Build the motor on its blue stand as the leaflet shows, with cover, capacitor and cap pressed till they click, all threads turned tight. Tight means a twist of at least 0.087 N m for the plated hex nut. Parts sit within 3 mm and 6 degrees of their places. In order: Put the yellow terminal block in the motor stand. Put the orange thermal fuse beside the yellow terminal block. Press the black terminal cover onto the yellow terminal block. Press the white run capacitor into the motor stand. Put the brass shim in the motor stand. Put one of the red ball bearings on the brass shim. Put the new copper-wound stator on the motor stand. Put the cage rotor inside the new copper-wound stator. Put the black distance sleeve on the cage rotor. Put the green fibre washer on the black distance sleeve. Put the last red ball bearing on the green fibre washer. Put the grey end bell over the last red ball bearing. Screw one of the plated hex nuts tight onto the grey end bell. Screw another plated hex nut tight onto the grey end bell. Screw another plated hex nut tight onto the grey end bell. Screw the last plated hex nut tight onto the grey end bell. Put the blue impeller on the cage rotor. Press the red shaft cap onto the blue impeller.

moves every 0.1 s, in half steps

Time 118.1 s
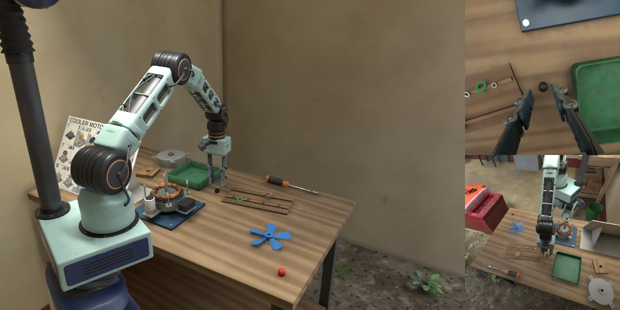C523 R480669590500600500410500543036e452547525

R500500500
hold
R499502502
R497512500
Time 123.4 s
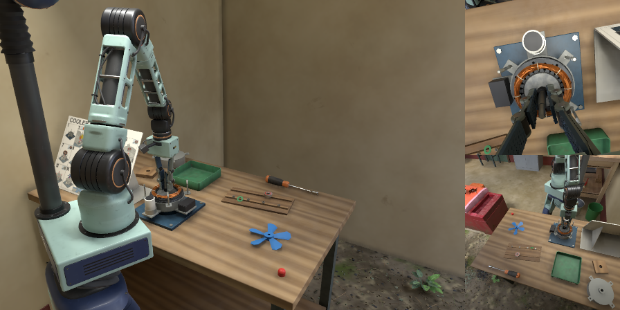C523 R436657555501600501410500543019e428518500

R500510500
hold
hold
R500500500
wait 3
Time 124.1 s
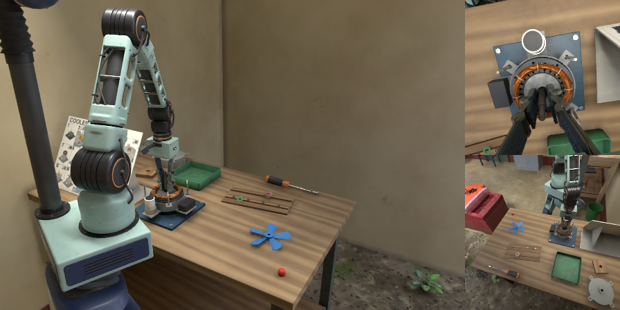C523 R436657555501600501410500543019e428518501

R500500500500500500510
R500500500500500500509
hold
hold
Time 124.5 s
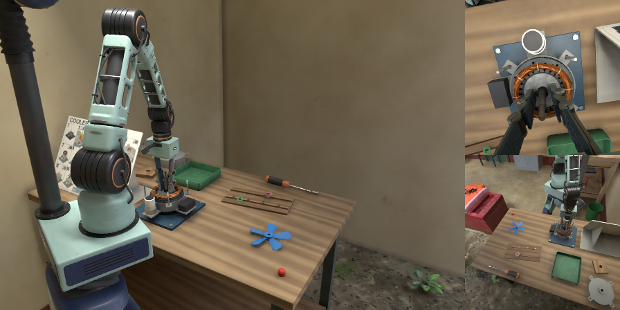C523 R436657555501600501410500543028e428518501

hold
hold
R500476500
R500448500
R500420500
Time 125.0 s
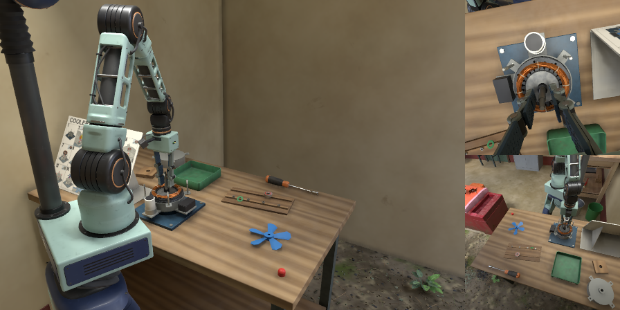C523 R436652555501600501410500543028e427516497

R506406502500500500510
R530422506
R559454510499498502500
R587496515
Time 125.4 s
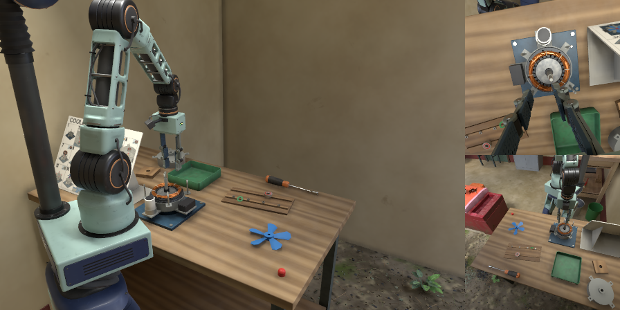C523 R445635556500600501409500542038e426512487

R602528518500498500500
R607542519498496499500
R605546520
R604550519501498498500
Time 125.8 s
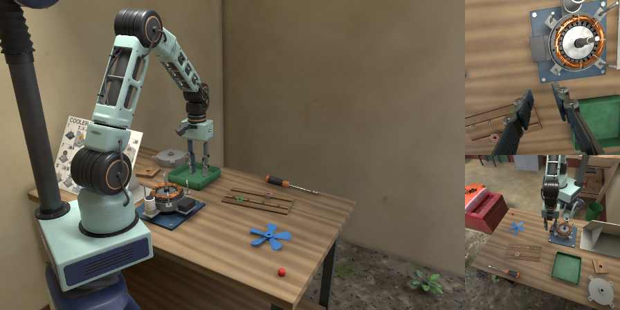C523 R465643560500600500408500540038e438518497

R601552517501496498500
R601554517501496498500
R598558517
R592562516501498498500
